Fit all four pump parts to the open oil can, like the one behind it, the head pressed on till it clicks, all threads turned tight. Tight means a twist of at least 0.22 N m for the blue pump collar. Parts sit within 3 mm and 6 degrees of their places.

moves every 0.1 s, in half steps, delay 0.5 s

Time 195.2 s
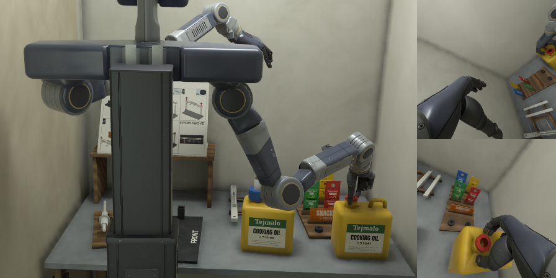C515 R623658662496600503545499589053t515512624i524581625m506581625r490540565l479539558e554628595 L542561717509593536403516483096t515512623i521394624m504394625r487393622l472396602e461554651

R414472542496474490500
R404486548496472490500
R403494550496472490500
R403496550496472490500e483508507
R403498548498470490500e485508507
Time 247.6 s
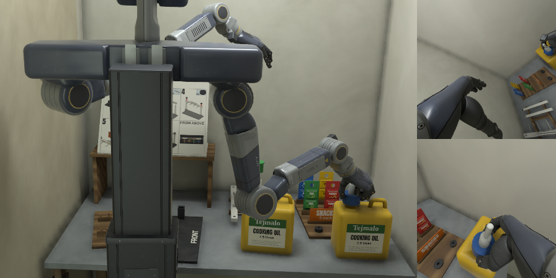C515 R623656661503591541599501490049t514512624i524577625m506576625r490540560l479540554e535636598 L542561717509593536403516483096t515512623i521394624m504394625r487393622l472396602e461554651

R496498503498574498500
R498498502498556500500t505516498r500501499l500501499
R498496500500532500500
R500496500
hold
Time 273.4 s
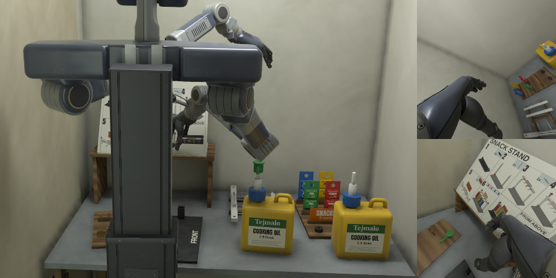C515 R467634724481598489451500587068t515505624i524588625m507588626r490540566l478539560e541607652 L542562717509593536403516483096t515512623i521394624m504394625r487393622l472396602e461554650

R424516496511472492500
R449518498507480495500
R469516497506488497500e474490504
R487510496
hold
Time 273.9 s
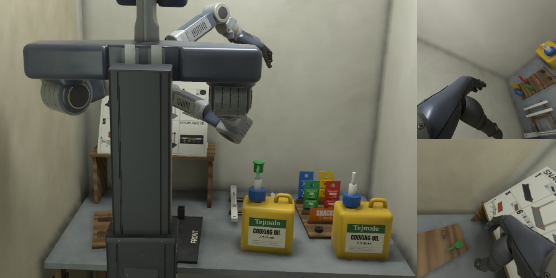C515 R439637724497600496422500562068t515505624i524588625m507588626r490540566l478539560e521598662 L542561717509593536403516483096t515512623i521394624m504394625r487393622l472396602e461554650

R500500498500500502500
hold
hold
hold
R499504496 L497506496
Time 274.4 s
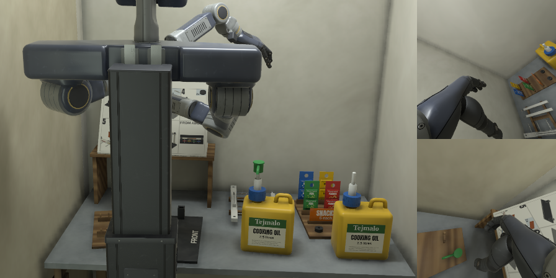C515 R431641724500600500416500554068t515505624i524588625m507588626r490540566l478539560e514596664 L542561717509593536403516483096t515512623i521394624m504394625r487393622l472396602e461554650

R499516496e498516500 L497516496e498514500
R500528498e496530501 L497528496e498526500
R500538498e496536501 L495538497e498538500
R500546498e496540499 L495546497e498548502
R499544496e496540499 L497544496e498544502
R497538496e496536501 L497538496e500536500
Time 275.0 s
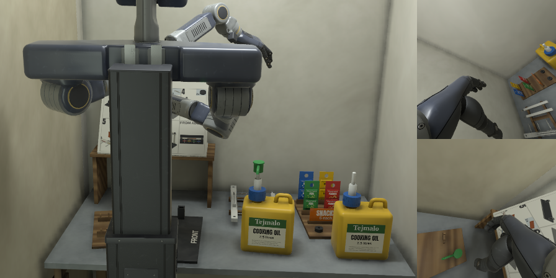C515 R431642724500600500416500554068t515505624i524588625m507588626r490540566l478539560e514598663 L542563717509593536403516483096t515512623i521394624m504394625r487393622l472396602e461556650

R497536496e496536501 L497536496e500534500
R500534498e496536501 L497536494e498532500
R500536498e496536501 L497536496e498534500
R500536498e496534503 L497534496e500534500
R497534496e496534503 L497534496e500532500
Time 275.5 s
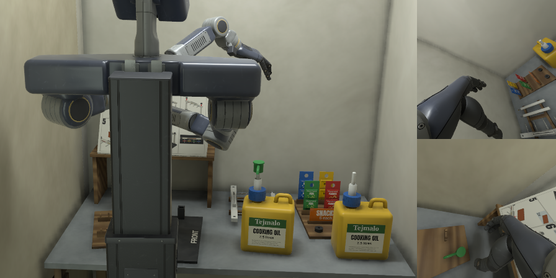C515 R431654724500600500416500554068t515505624i524588625m507588626r490540566l478539560e514609663 L542574717509593536403516483096t515512623i521394624m504394625r487393622l472396602e461568651

R499534496e496536501 L497534496e498534500
R499530496e496534501 L497532496e498530500
R500532498e496532503 L497532496e500530500
R498534498e496534503 L497534496e500534500
R500534498e496536503 L497534496e500534500
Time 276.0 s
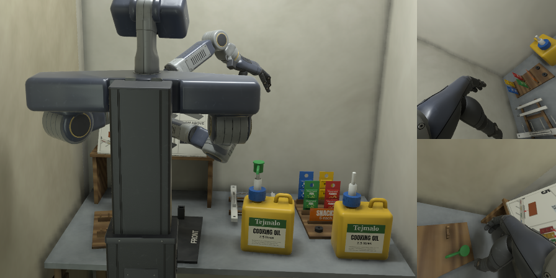C515 R431664724500600500416500554068t515505624i524588625m507588626r490540566l478539560e514619663 L542585717509593536403516483096t515512623i521394624m504394625r487393622l472396602e461578651

R500534498e496536501 L497534496e498532500
R500534498e496534501 L497534496e498532500
R497534496e496534501 L497534496e498532500
R497528496e498532502 L497528496e500526498
R500520498e499528504 L497520496e500516498
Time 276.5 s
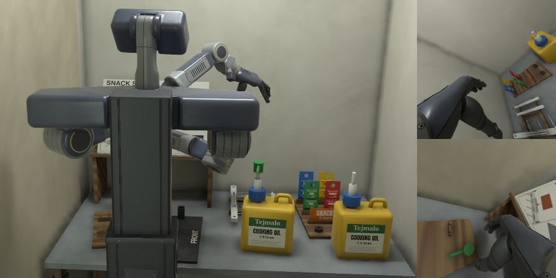C515 R431674724500600500416500554068t515505624i524588625m507588626r490540566l478539560e514629663 L542594717509593536403516483096t515512623i521394624m504394625r487393622l472396602e461588651

Le499506496
hold
hold
hold
hold
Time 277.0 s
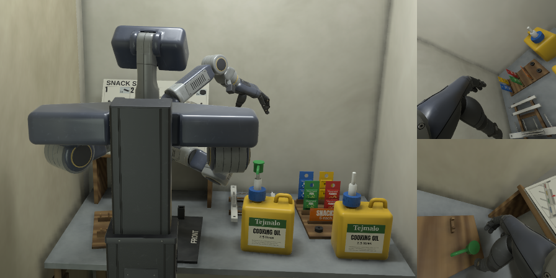C515 R431683724500600500416500554068t515505624i524588625m507588626r490540566l478539560e514638663 L542604717509593536403516483096t515512623i521394624m504394625r487393622l472396602e461596651

hold
hold
hold
hold
hold
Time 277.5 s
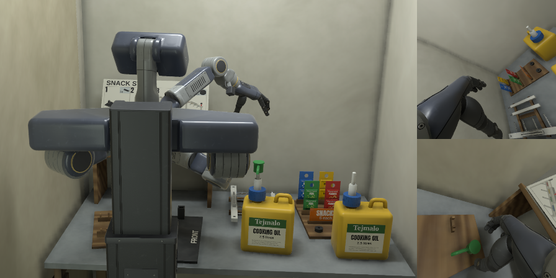C515 R431683725500600500416500554068t515505624i524588625m507588626r490540566l478539560e514639663 L542604717509593536403516483096t515512623i521394624m504394625r487393622l472396602e461596650

R499524496t500503500i500496500m499497499
R499548496t500505500i500494500m499495499
R497552496t500505500i500494500m500495500
R497544496t500505500i500494500m500495500
R499540496t500505500m500496500
R500532498i500498500m500499500
R500518498t501512499i500494500m500494499r500500498l500501498
Rt500503500i500498500m500498500r500499500l501500500
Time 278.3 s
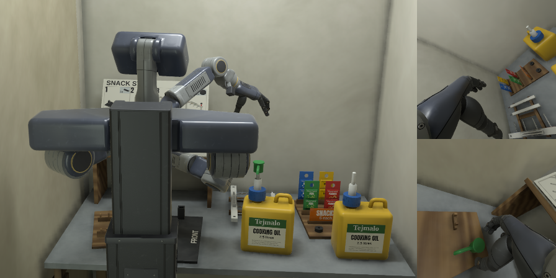C515 R431691724500600500416500554059t515509624i524583625m506584625r490540566l478539560e513642662 L542604717509593536403516483096t515512623i521394624m504394625r487393622l472396602e461596650

R499500496500500498500t500498500i500501500r500500501
Rm500502501r500500501
Rt500497500
hold
Rt500505500i500496500m500496500
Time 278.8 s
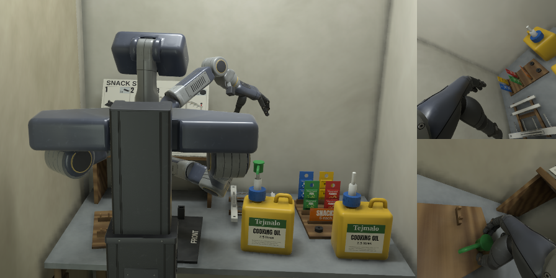C515 R431699724500600500416500554042t515519624i524576625m506577624r490540565l478539559e512645660 L542604717509593536403516483096t515512623i521394624m504394625r487393622l472396602e461596650

Rm500495500
Rt500505500i500495500m500495500
Rt500504500i500496500m500495500
Rt500504500i500496500m500495500
Ri500496500m500495500
Rt500504500i500496500m500495500
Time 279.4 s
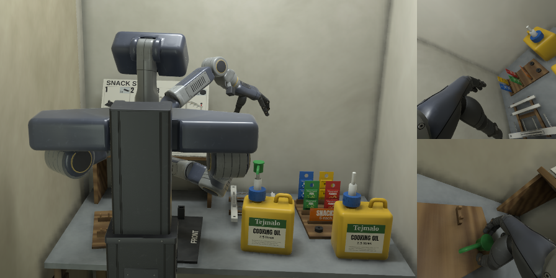C515 R431699724500600500416501554043t515518624i524576625m506576625r490540566l479539560e512644660 L542604717509593536403516483096t515512623i521394624m504394625r487393622l472396602e461596650

Rt500504500i500496500m500495500
Rt500504500i500496500m500495500
Rt500499500i500496500m500499500
R500498498i500496500
Rt500503499i500501500m500498499
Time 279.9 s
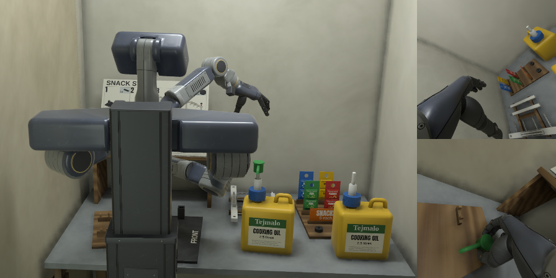C515 R431699724500600500416501554031t515523624i524570625m506568625r490540566l479539560e512644660 L542604717509593536403516483096t515512623i521394624m504394625r487393622l472396602e461596650

Rt500509498i500499499m500495498r500500498l500501498
Rt500507499m500496499r500500497l500500497
Rr500500497
Rr500500497l500500497
Rr500500497
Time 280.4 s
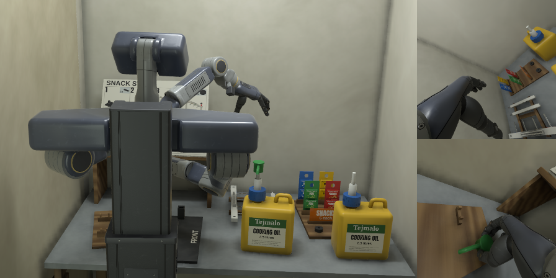C515 R431699724500600500416501554028t515523624i524566625m506566626r490540566l479539560e512644660 L542604717509593536403516483096t515512623i521394624m504394625r487393622l472396602e461596650

Rr500501498
Rr500501498l500501499
R498498498t500506499l500501499
R498492498e498490502 L497492496e498492502
R500480498r500501499l501501499e500478502 L497482496e498482502
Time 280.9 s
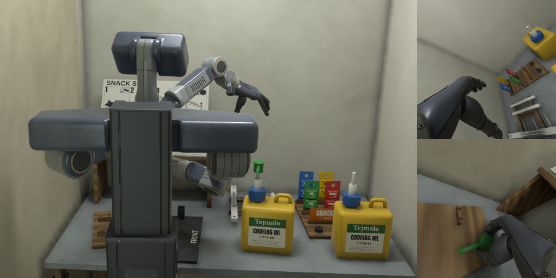C515 R431699724500600500416501554027t515525624i524567625m506566626r490540561l479539555e512644660 L542604717509593536403516483096t515512623i521394624m504394625r487393622l472396602e461596650

R500468498m500495498e500468500 L497470496e498470502
R499460496i499498500r500501499e498462500 L497460496e500458500
R499452496t501507499e498458502 L497450496e500446498
R500452498l500500499e498458502 L497450496e500446498
R500456498e498460500 L497456496e500454500
R498460498t500507499r500500499e498460500 L497460496e498460500
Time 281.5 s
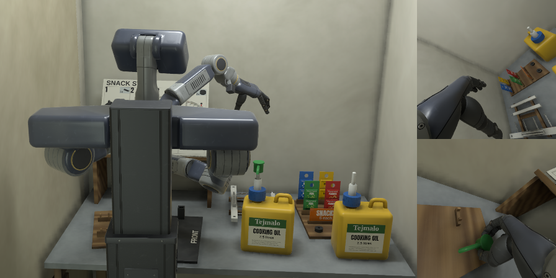C515 R431695724500600500416500554027t515525624i524567625m506566626r490542559l479541554e512640661 L542600717509593536403516483096t515512623i521394624m504394625r487393622l472396602e461592650

R498464498e498462500 L497464496e498462500
R500464498i500497499e498464500 L497466496e500464500
R499464496e498464498 L497464496e500464500
R499460496e498462498 L497462496e498460500
R497458496e498460500 L497460496e498458500
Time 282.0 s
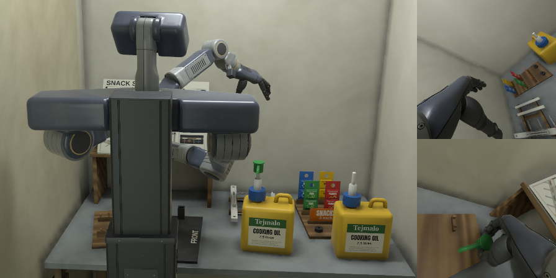C515 R431682724500600500416500554026t516525624i523567625m506566625r490542559l479541553e512629661 L542588717509593536403516483096t515512623i521394624m504394625r487393622l472396602e461579650

R500462498e496460501 L495462497e498460500
R500464498e496462499 L497462496e498462500
R500462498e496460499 L497460496e498460500
R498458498e498458500 L497458496e500456500
R497460496e498460500 L497462496e500460500
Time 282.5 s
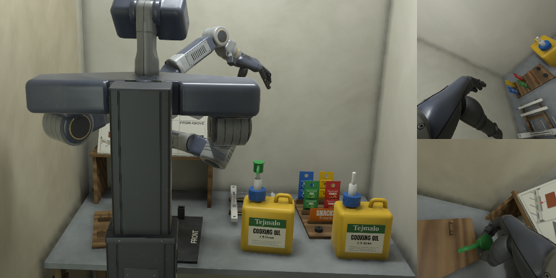C515 R431672724500600500416501554026t516525625i524566625m506566625r490542558l479541553e512619661 L542578717509593536403516483096t515512623i521394624m504394625r487393622l472396602e461569650

R499460496e498460500 L497462496e498460500
R500464498e498462498 L497466496e498466502
R500474498e496466499 L497474496e499478504
Re496480499 L497488496
hold
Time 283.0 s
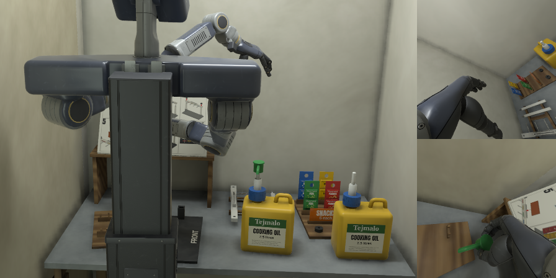C515 R431662724500600500416500554026t516525625i524566625m506566625r490542558l479541553e512608661 L542567717509593536403516483096t515512623i521394624m504394625r487393622l472396602e461559650

hold
hold
Rt499508498r499501499
R499494496
R499478496
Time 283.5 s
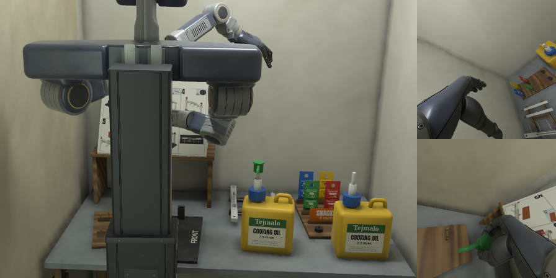C515 R431657724500600500416501554026t516525625i524566625m506566625r490542558l479541553e512601661 L542562717509593536403516483096t515512623i521394624m504394625r487393622l472396602e461554650

R500454498
R519440495504502499500
R547438490506506497500
R575454486507508495500 L497498494
R592474483509510492500
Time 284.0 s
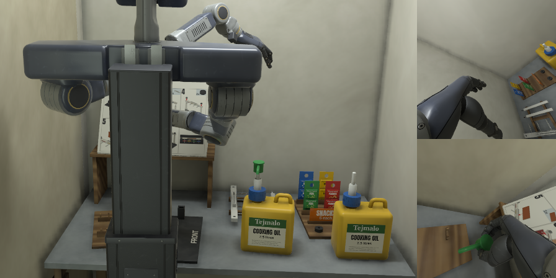C515 R431655724500600500416501554026t515525624i524566625m506566625r490543557l478541552e513601661 L542562717509593536403516483096t515512623i521394624m504394625r487393622l472396602e461553650

R600486482511512492500e581518475
R600490482511510490500
R600492482509510490500
R598494482509512490500
R598494482511512490500e562518455
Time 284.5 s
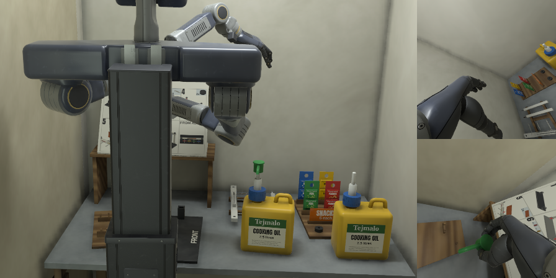C515 R447642722504600506419500559026t515525624i524566625m506566625r490543557l478541552e528603659 L542561717509593536403516483096t515512623i521394624m504394625r487393622l472396602e461554650

R600494482509510490500e561514452
R602494479507510491500e554514449
R600492478507510491500e550512445
R598492478507508491500e545512442
R597490476505508493500e543510438
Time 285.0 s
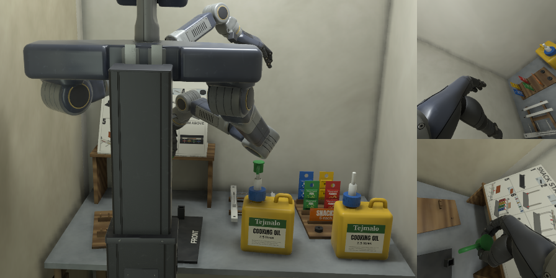C515 R475640718513598515426499567026t515525624i524566625m506566625r490543557l478541552e548609648 L542562717509593536403516483096t515512623i521394624m504394625r487393622l472396602e461554650

R597490474503508495500e540508437
R599490472503506495500e538504435
R598488470501504496500
R596486468500504498500
R596486466
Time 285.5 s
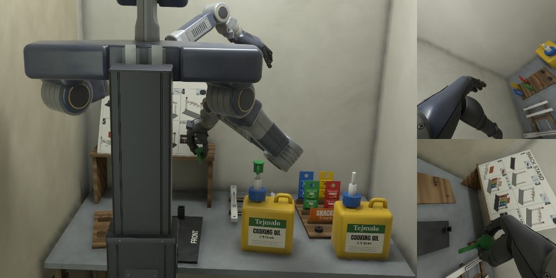C515 R504638713521596520432499574026t515525624i524566625m506566625r490543557l478541552e562613631 L542562717509593536403516483096t515512623i521394624m504394625r487393622l472396602e461554651

R595486464498502500500
R595484462496502503500e523486444
R595482462496500503500t501507499e524482446
R597482460497500505500e519484452
R595482458495500505500e517484457
